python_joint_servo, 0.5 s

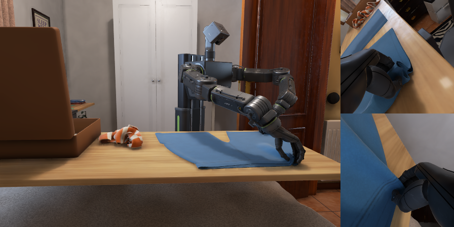R joints 75 34 -81 28 115 -49 -75, 705 -362 814, 21 -15 -97, 64 77 2, 2, tips 15 42 97, 17 57 104, 3 57 104, -10 64 102, -23 64 92. L joints 89 20 -111 85 132 -55 -80, 447 -15 812, -1 -1 -100, 56 83 -1, 2, tips 15 -43 96, 18 -57 104, 3 -58 103, -10 -64 102, -23 -65 92. Torso joints 644. Base. Camera 1017 -1152 1090, -75 64 -15, 65 76 0
right.servo_j([1.306, 0.593, -1.409, 0.496, 2.001, -0.863, -1.312])
right.gripper.move(0.002)
right.move_thumb(0.015, 0.042, 0.097)
right.move_index(0.017, 0.057, 0.104)
right.move_middle(0.003, 0.057, 0.104)
right.move_ring(-0.010, 0.064, 0.102)
right.move_little(-0.023, 0.064, 0.092)
left.servo_j([1.556, 0.356, -1.945, 1.479, 2.296, -0.952, -1.393])
left.gripper.move(0.002)
left.move_thumb(0.015, -0.043, 0.096)
left.move_index(0.018, -0.057, 0.104)
left.move_middle(0.003, -0.058, 0.103)
left.move_ring(-0.010, -0.064, 0.102)
left.move_little(-0.023, -0.065, 0.092)
torso.move(0.644)
base.move(0.000, 0.000, 0.000)

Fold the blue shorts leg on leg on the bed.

right.servo_j([1.302, 0.578, -1.400, 0.463, 2.009, -0.870, -1.335])
right.gripper.move(0.044)
right.move_thumb(0.012, 0.008, 0.105)
right.move_index(0.018, 0.067, 0.106)
right.move_middle(0.003, 0.065, 0.106)
right.move_ring(-0.010, 0.066, 0.102)
right.move_little(-0.023, 0.067, 0.091)
left.servo_j([1.553, 0.353, -1.948, 1.472, 2.294, -0.953, -1.396])
left.gripper.move(0.041)
left.move_thumb(0.013, -0.012, 0.105)
left.move_index(0.017, -0.068, 0.106)
left.move_middle(0.003, -0.067, 0.105)
left.move_ring(-0.010, -0.065, 0.101)
left.move_little(-0.023, -0.067, 0.091)
